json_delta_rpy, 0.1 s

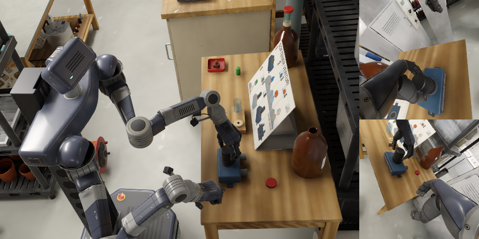R 505 -224 182, 0 -1 -100, 75 66 0, 49, tips 15 14 124, 24 79 125, 6 79 125, -10 40 66, -22 39 60. L 555 45 121, 0 -1 -100, -68 73 0, 58, tips 15 -10 124, 24 -83 125, 6 -83 126, -10 -41 63, -21 -39 57. Base. Camera 666 -978 1462, -18 65 -74, 98 13 -13

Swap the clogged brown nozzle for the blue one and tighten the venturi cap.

{"right": {"grip": 0.51}, "left": {"rotation": {"roll": 0.1, "pitch": 0.1, "yaw": 11.5}, "grip": 0.60}}
